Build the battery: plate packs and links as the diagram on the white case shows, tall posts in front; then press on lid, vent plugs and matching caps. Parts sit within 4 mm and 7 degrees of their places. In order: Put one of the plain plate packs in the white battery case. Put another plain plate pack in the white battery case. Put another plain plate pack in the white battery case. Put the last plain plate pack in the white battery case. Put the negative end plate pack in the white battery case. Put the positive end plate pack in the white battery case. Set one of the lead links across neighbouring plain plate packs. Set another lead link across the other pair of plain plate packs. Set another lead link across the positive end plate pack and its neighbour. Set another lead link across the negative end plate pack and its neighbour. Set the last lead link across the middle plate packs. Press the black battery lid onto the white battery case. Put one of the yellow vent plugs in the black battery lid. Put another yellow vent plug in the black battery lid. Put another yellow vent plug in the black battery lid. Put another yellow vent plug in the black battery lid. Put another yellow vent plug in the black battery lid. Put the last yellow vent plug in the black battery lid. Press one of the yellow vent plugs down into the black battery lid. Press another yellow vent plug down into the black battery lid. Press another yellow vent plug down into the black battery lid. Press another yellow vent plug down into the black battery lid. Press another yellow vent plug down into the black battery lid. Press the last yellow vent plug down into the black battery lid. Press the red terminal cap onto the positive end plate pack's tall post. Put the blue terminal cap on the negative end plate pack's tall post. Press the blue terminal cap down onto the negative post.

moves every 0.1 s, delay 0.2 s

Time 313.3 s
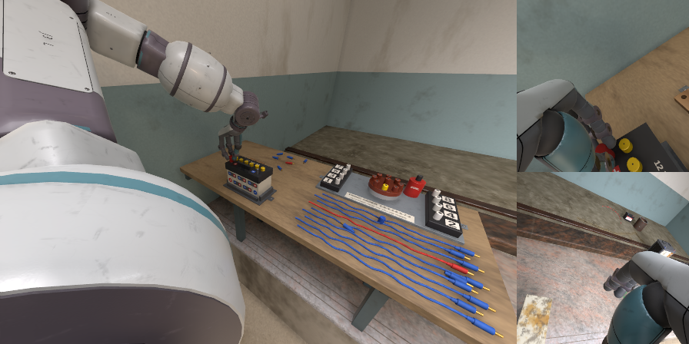C531 R667535232500600500594500533119t521486652i530630654m506630655e613551137 L470586425498600502577503436006t522456653i535432655m508428654e406477354 E570531

L500503500
L500506500
L500509500
L500511500
L501514500
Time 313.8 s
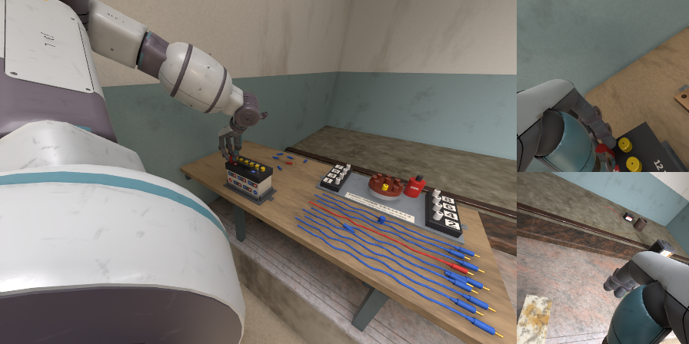C531 R667535232500600500594500533119t521486652i530630654m506630655e613551138 L470587425498600503577503436006t522456653i534432655m509429654e406477355 E570531

L501517501
L501518501499500500500
L501518501
Lt501481494i497509497m499508497
hold
